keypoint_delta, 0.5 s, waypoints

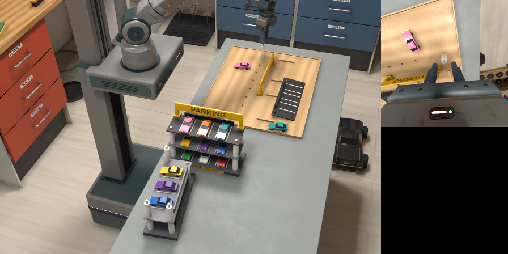R 285 1109 1787, 0 100 0, 46 0 89, 35. Base. Camera 2041, -3 67 74, 100 4 0

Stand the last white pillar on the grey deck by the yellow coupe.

R498561497501501501502500501 B500500500
